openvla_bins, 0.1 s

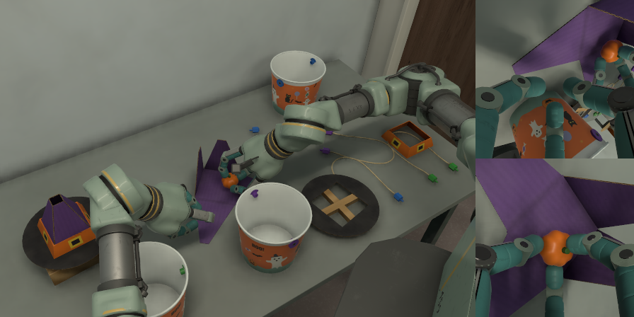R -8 45 1010, -55 44 71, -12 -88 46, 25, tips 0 -21 146, 18 10 146, -18 10 146. L -77 112 902, 47 24 85, -28 -87 40, 20, tips 0 18 147, 16 -9 147, -15 -9 146. Base. Camera 1594, 2 -70 -72

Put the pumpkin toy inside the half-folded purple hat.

126 128 129 128 128 128 19 128 128 128 128 128 128 128 128 128 128 128 128 128 128 128 37 128 128 128 128 128 128 128 128 128 128 128 128
